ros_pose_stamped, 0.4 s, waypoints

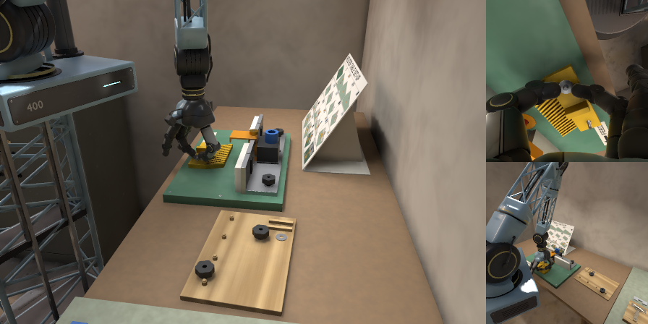R 308 296 49, -1 0 -100, -99 14 1, 15, tips 0 -21 158, 30 100 174, 0 17 159, -30 100 174. Base. Camera 943 -490 518, -47 77 -44, 86 52 -1
pose: {position: {x: 0.3080, y: 0.2960, z: 0.0492}, orientation: {x: 0.656, y: -0.754, z: -0.005, w: 0.004}}
gripper: {position: 0.0147}
thumb: {thumb_x: 0.0000, thumb_y: -0.0213, thumb_z: 0.1575}
index: {index_x: 0.0303, index_y: 0.0999, index_z: 0.1739}
middle: {middle_x: 0.0000, middle_y: 0.0168, middle_z: 0.1594}
ring: {ring_x: -0.0303, ring_y: 0.1000, ring_z: 0.1737}
base: {forward: 0.0000, left: 0.0000, turn_left: 0.000}

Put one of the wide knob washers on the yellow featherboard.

pose: {position: {x: 0.3089, y: 0.2959, z: 0.0426}, orientation: {x: 0.656, y: -0.755, z: -0.005, w: 0.004}}
gripper: {position: 0.0000}
thumb: {thumb_x: 0.0000, thumb_y: -0.0192, thumb_z: 0.1565}
index: {index_x: 0.0303, index_y: 0.1003, index_z: 0.1733}
middle: {middle_x: 0.0000, middle_y: 0.0124, middle_z: 0.1575}
ring: {ring_x: -0.0303, ring_y: 0.0999, ring_z: 0.1738}
